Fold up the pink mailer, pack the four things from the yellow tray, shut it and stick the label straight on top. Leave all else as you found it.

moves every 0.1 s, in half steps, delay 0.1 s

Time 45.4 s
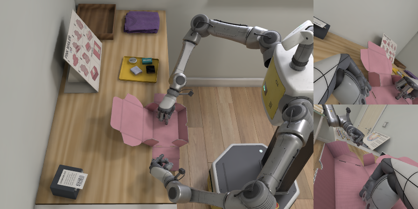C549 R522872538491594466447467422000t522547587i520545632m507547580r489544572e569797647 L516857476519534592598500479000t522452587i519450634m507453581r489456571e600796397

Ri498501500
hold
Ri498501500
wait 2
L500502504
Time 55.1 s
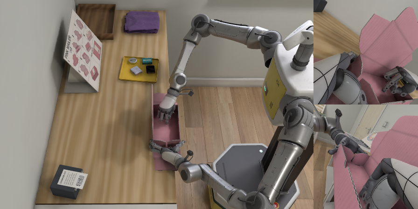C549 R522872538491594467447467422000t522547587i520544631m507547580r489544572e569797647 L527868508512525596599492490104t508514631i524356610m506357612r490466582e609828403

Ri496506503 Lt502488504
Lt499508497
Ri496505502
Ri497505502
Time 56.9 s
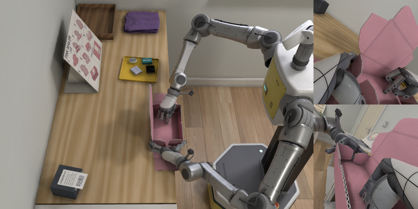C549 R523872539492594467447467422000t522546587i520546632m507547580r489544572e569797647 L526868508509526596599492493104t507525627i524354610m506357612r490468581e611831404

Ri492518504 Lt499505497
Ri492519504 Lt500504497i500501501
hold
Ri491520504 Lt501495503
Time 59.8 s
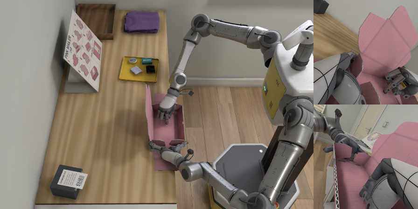C549 R522872539492594467447467422000t522547587i520545632m507547580r489544572e569797647 L526868508509526596599492493104t506533622i524353608m506357612r489469580e611831404

hold
Ri494515504
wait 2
Lt500496503
Ri494515505 Lt501492505
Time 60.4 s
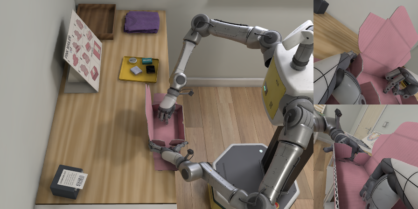C549 R522872539492594467447467422000t522547587i520546632m507547580r489544572e569797647 L526868508509526596599492493104t506532622i524353608m506357612r489469581e611831404

hold
Ri494514505
Ri495512504
Ri495511503
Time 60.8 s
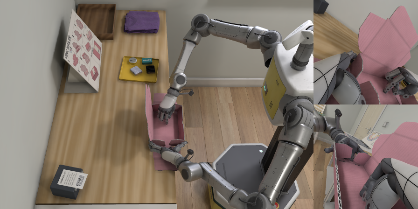C549 R522872539492594467447467422000t522547587i520546632m507547580r489544572e569797647 L526868508509526596599492493104t506529624i524353608m506357612r489469581e611831404

Ri495511503
hold
Ri495512504
Ri495511504
Ri495510504
Ri496508504
hold
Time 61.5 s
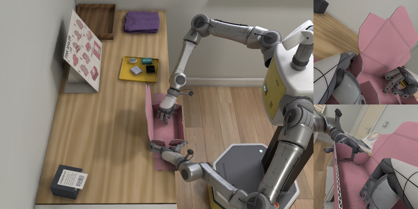C549 R522872539492594467447467422000t522547587i520546631m507547580r489544572e569797647 L526868508509526596599492493104t506529625i524353608m506357612r489469581e611831404

Ri497506503 L502510508
L505504509504498495500
L505500509505496497500
L506496510505496497500
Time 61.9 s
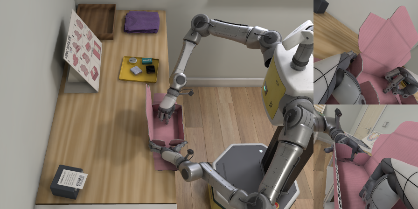C549 R522872538492594467447467422000t522547587i520544632m507547580r489544572e569797647 L526868508509526596599491493104t507528625i524353608m506357612r489468582e611831403

Ri496509503 L509496511
L508498509
Ri496510503 L505508509m501503501
Ri496511504 L502518508m501504502
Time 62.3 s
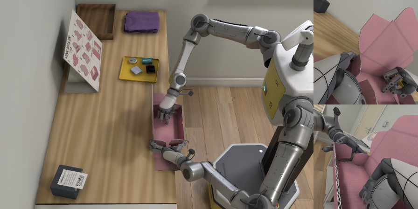C549 R522872538492594467447468422000t522547587i520544631m507547580r489544572e569796647 L528867509508524597599491494104t507528625i523353608m506355611r490468582e613833403

L502520508
hold
Ri496511503 L501516506
Ri495511503
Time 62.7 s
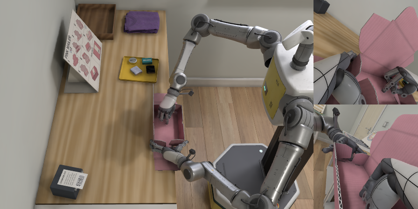C549 R522872539492594467447467422000t522547587i520545632m507547580r489544572e569797647 L528868509507525596600492494104t507528625i524353607m507355611r489468581e614834404

Ri495512503 Lt501494503
Lt501488505
Ri495512503
Ri495513503 Lt501491504
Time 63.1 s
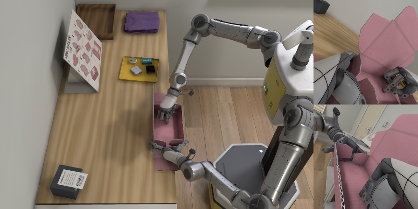C549 R523872539492594467447468422000t522546587i520545632m507547580r489544572e569797647 L528868509507526596600492494104t507526626i524353607m507355611r489469581e614834404

Ri495514504 Lt501495503i500502502
Ri495515504 Lt501497502
Ri494516504 Lt501499501
hold
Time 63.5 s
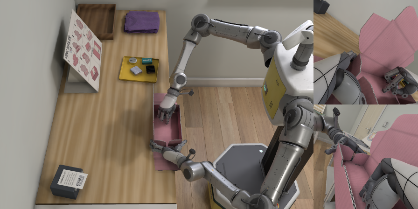C549 R523872539492594467447468422000t522546587i520545632m507547580r489544572e569797647 L528868509507526596600492494104t507521629i524353607m507355611r489469581e614834404

Ri494517504
Ri494518504
hold
Ri493519505
Ri493520505
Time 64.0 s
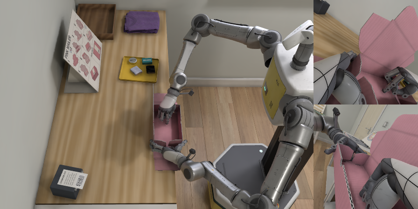C549 R523872539492594467447468422000t522546587i520546632m507547580r489544572e569797647 L528868509507526596600493495104t507522628i524353607m507355611r489469581e614834404

R497520499i493521505
R499488503497500499500i492524505
R499448505494498501500i492524505
R505414511489496502500i498503500
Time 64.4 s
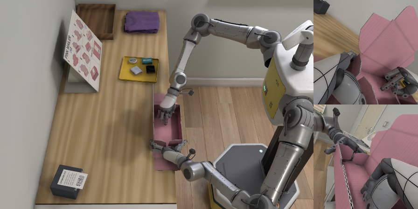C549 R522872539492594466447467422000t522547587i517561637m507547580r489544572e570796648 L528868509507526596600492495104t507523628i524353608m507356611r489469580e614834404

R511406519488498503500i501492498
R518424538480504503500i502486497
R524444555475510501500i501491498
R528462569472514501500
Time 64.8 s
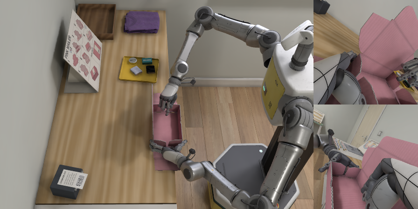C549 R524854543490590457448459425000t522547587i518555635m507547580r489544572e577792658 L527868509507526596600492495104t507523628i524353608m507356611r489469580e615835404

R528472572471516502500i500499500
R529480571469518503500
R528482569472518503500
R528480569472516503500
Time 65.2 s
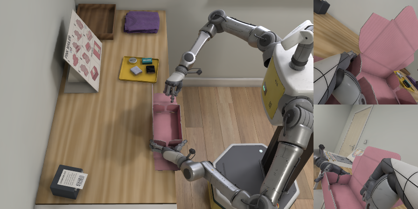C549 R530846558483579441441444442000t522547587i519551634m507547580r489544572e600810673 L528868509507526596600492495104t507523628i524353608m507356611r489469580e615834404

R528482565471516502500
R517492543
R507498515493504500500
hold
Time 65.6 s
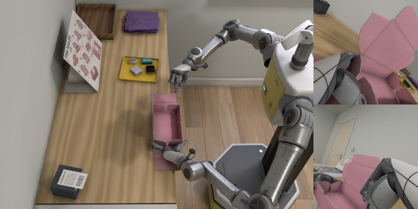C549 R535842570476568431436435459000t522547587i519552634m507547580r489544572e623826676 L528868509507526596600492495104t507523628i524353608m507356611r489469580e614834404

hold
hold
hold
R501502502
hold
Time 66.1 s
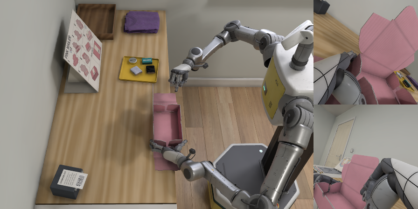C549 R535842570476567430436435460000t522547587i519552634m507547580r489544572e623827676 L528868509507526596600492495104t507523628i524353608m507356611r489469580e615834404

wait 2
Rt500501502i500503501m500500501
Rt498499519i499518504m499501512r500499505
Rt493481541i500535505m498512535r499501526
Rt489457544i502551500m499543550r498529554
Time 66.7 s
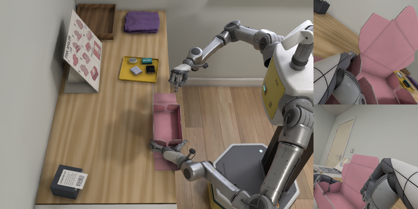C549 R535842570476567430436435460000t522548591i518556636m507547583r489543572e624827676 L528868509507526596600492495104t507523628i524353608m507356611r489469580e615835404

Rt489446528i506543497m500557542r498559554
Rt493462509i507527496m501548520r500560533
Rt497480499m501529504r501540507
Rt499492498i502503499m501513499r501518498
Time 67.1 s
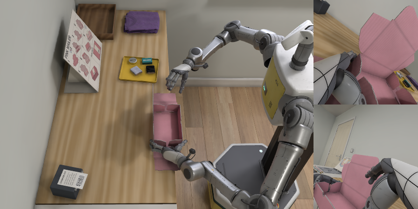C549 R535842570476567430436435460090t510498635i523609636m506599636r487592633e624827676 L528868509507526596600492495104t507523628i524353608m507356611r489469580e615835404

Rr501511498
R512514512491506496500t501503500i500499500m500494500r500497499
R535540530472518489500t501508500i500496499m500488500r500490500
R552560543458526481500t502511500i500493499m500487500r500487500
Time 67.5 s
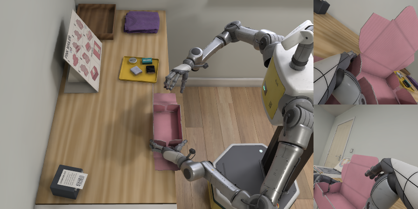C549 R536843571475565429435434462102t509491633i525609636m507611635r489610631e626830676 L528868509507526596600492495104t507523628i524353608m507356611r489469580e615835404

R556566546454528479500t502511500i500493499m500489500r500490500e662628413
R556562541454530481500t502511500i500493499m500490500r500490500e656610395
R553560538454530481500t502511500i500492500m500490500r500490500e648586389
R550558533454528479500t502511500i500490500m500489500r500489500e628564387
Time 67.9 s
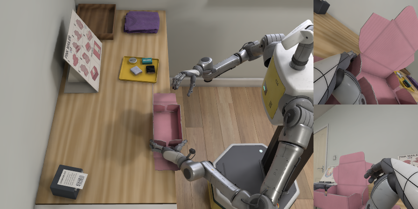C549 R547855580467544416421438498076t511505634i525600635m506595635r489595631e659855659 L528868509507526596600492495104t507523628i524353608m507356611r489469580e614834404

R545556528453528477500t502511500i500489500m500489500r500489500
R535556523453526477500t502511501i500489500m500489500r500489500
R521556515455522476500t502510501i500489500m500495500r500495500
R505560509453518473500i500489500m500495500r500496500
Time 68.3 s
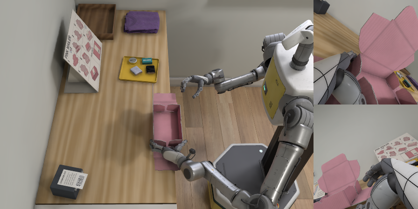C549 R556866586455520413416457534050t513518634i525587635m506581635r489581631e683866636 L528868509507526596600492495104t507523628i524353608m507356611r489469580e614834404

R495566503452514471500t500506499i500495500r500498500
R487564498456512473500t500499500i501500500m500499500r500499500
R480560494459512476500t500501500i500499500m500499500r500499500
R469542488470508481500t500506499i500496500m500498500
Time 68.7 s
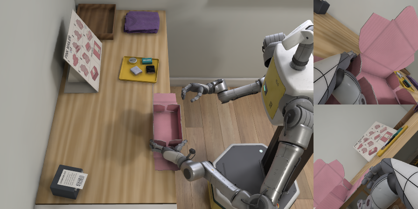C549 R555878587447500415416490553035t515526634i525579635m506577635r489577631e687870621 L528868509507526596600492495104t507523628i524353608m507356611r489469580e614834404

R461516482487504489500t501518496i499489498m500495499
R455498480t500499500i500499500m501500500
R455492480m500501500
R463494485
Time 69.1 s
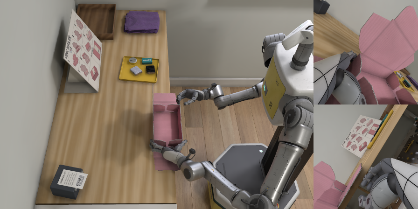C549 R547883584444492418417505556021t516536632i524572634m506574635r489577631e680874615 L528868509507526596600492495104t507523628i524353608m507356611r489469580e614834404

R481498495
R492488502
R496470505501500502500
R497454502508496502500
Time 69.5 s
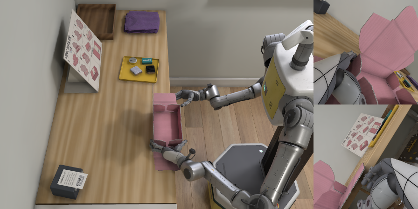C549 R541882582444493418417505556034t514526634i525576635m506576635r489577631e676875615 L528868509507526596600492495104t507523628i524353608m507356611r489469580e614834404

R496444498519492500500
R497446495529488508500
R496458493538486524500
R493470493541484533500
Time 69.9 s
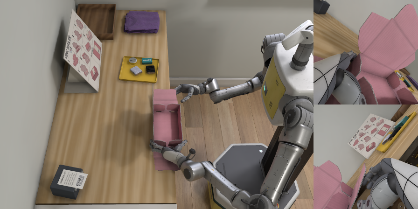C549 R541872582448502415415496552034t514525634i525576635m506576635r489577631e673873625 L528868509507526596600492495104t507523628i524353608m507356611r489469580e614834404

R491476494543484537500i500499500
R489478493546482537500e456490539
R485478491545480536500
R484478489544478534500
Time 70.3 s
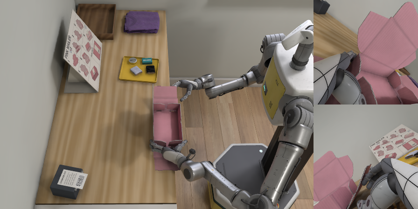C549 R539866580456519412416458533034t514525634i524576635m506576635r489577631e665871634 L528868509507526596600492495104t507523628i524353607m507356611r489469580e614834404

R484478489543474532500i501501501
R481480488543472532500i501502501
R480478486543472532500
R482480485540470532500
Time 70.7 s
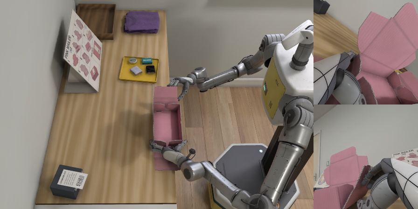C549 R536863577465538415427432500033t514525634i525574635m506576635r489577631e651865647 L528868509507526596600492495104t507523628i524353607m507356611r489469580e614834404

R481480484539466530500i500503500
R480480482538466528500
R479482480538464528500i500504500
R479484478538462528500e405446521
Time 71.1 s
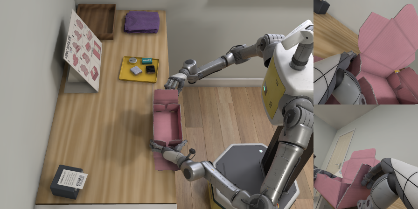C549 R531860574473556422449423462034t514525634i525575635m506576635r489577631e633854658 L528868509507526596600492495104t507523628i524353608m507356611r489469580e614834404

R480484475536460528500
R483486473529464520500i500503501
R489490474520472509500
R494496475513478502500
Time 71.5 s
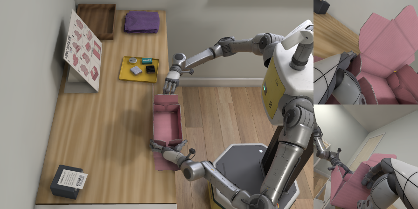C549 R528857569482571432479429433034t514525634i525576635m506576635r489577631e614843661 L528868509507526596600492495104t507523628i524353608m507356611r489469580e615834404

R495500477511482498500i501503501
R494504475511480498500
R495510473511478498500
R496516474511480498500i501506501
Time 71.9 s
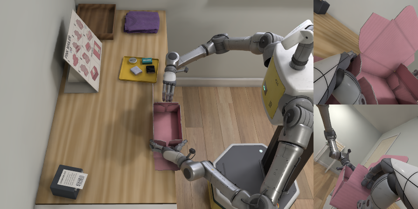C549 R526857565492576436491435424033t514525634i525574635m506576635r489577631e603837659 L528868509507526596600492495104t507523628i524353608m507356611r489469580e615834404

R496520479512484500500i501507501
R498520478513488499500
R500520477518494499500i500499500m500502502
R503522477523498500500i499497499
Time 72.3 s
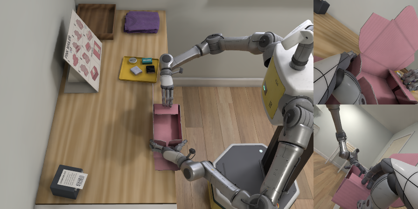C549 R526860561500581442501442419036t514525634i526580636m506576634r489577631e594834654 L528868509507526596600492495104t507523628i524353608m507356611r489469580e614834404

R502524485528500499500
R501520490523502500500i499497499
Rm500498500
R502504499504502500500m500498500
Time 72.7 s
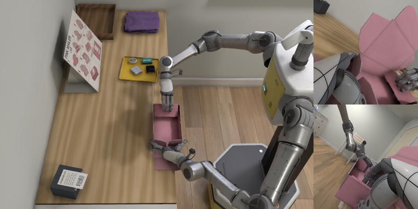C549 R526864558501590457502457410036t514525634i525578635m506578636r489577631e588827654 L528868509507526596600492495104t507522628i524353608m507356611r489469580e614834404

Ri500498500m500498500 Lt500497502
R501502502500500500500i500498500m500497499 Lt501495502
Ri500498500 Lt501494503
Lt501495502
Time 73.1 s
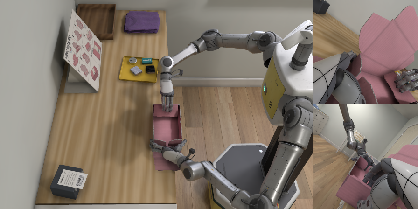C549 R526865558500591459501459409035t514525634i525577635m506577636r489577631e588827654 L528868509507526596600492495104t507520629i524353608m507356611r489469580e614834404

R502502499
R502504499507500500500t500502500i501500500m500499500r500498500
R500508496522500501500t501505500i500501500m501500500r500495500
R499510494532502499500m500501500
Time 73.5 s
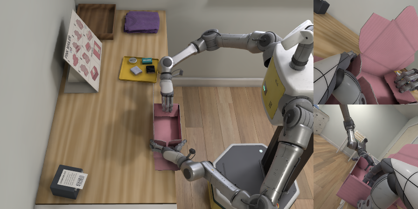C549 R526865558500592460501460408034t514525634i525576635m506576635r489576631e587826654 L528868509507526596600492495104t508520629i524353608m507356611r489469580e614834404

R500510496535502500500t501504500r500499500
R501512497533500501500i500499500m500499500
R502512499532500499500t501516495i499491498m500495498r500498499
R500508500528500499500t503528489i499483495m500490497r500496499
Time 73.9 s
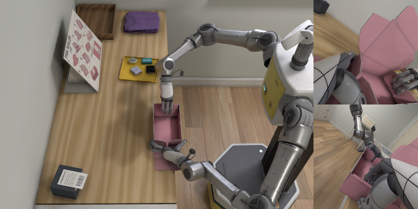C549 R526868558500599484501484401031t515530634i525577635m506577635r489575631e579815653 L528868509507526596600492494104t508519629i524353608m507356611r489469580e614834404

R499502503t503533486i498480494m499489497r500495499
R500494504t502528488
R501494506500500500500t502528488i498483495m500491498r500496499
R500494507t502528488i499482495m500490497
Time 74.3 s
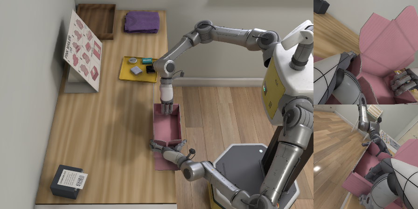C549 R525869559500600496501496400018t517538632i524572634m506573634r489572631e576810651 L528868509507526596600492494104t508519629i524353608m507356611r489469580e614834404

R499494505t502527488i499482495m500490497r500496499
R500494504t501526488i498483494m500490497r500496499
R500494504t501525488i498484495r500498500
R501494502t500524489i498486495m500493499r500498500
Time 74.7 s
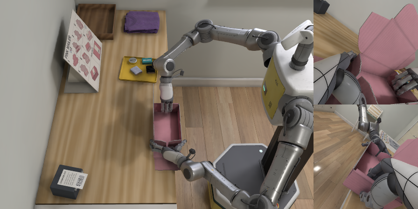C549 R525868561500600496501496400004t518545631i524565633m506566633r489568630e576809651 L528868509507526596600492494104t508520629i524353608m507356611r489469580e614834404

R501496502t500523489i499485495m499493498
Rt500524489i498484494m499491498r500498500
Rt500524488i498483494m499491497r500497500
Rt500525488m500490497
Rt500525487i498482493r500496499
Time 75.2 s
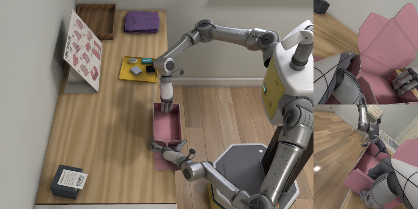C549 R525867561500600496501496400003t518545631i524565634m506565634r489566631e576809652 L528868509507525596600492494104t508520629i524353608m507356611r489469580e614834404

Rt500526487
Rt499526487m499490496r500496499
Rt499526487
Rt499526487
Rt499526487r500496498
R499500503t499526487
R499506503t498526487
R502510503t498526487
R501510502t498526487
